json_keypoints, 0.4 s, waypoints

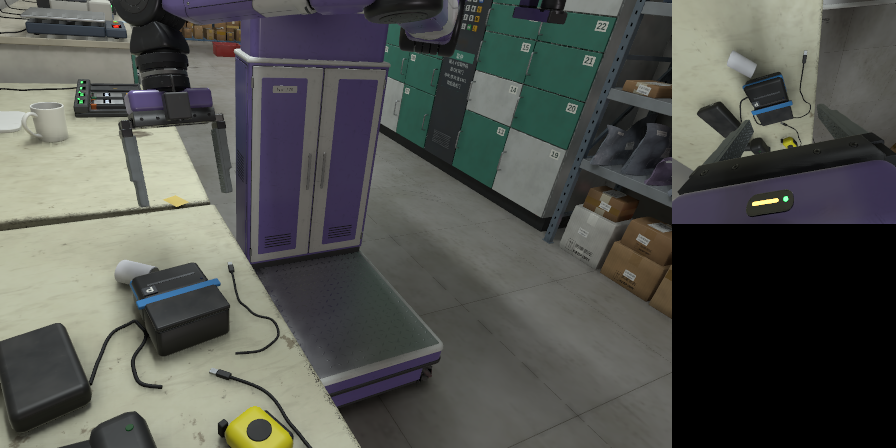R 509 -535 181, 37 7 -93, -14 99 1, 110. Camera 1123 -611 470, -77 42 -48, 42 90 11
{"arm": {"points": [465.0, -542.8, 292.6, 518.8, -599.0, 180.5, 500.0, -470.4, 182.3]}}

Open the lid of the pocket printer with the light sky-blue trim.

{"arm": {"points": [456.9, -584.5, 209.9, 524.5, -637.8, 104.0, 500.8, -510.0, 104.4]}}
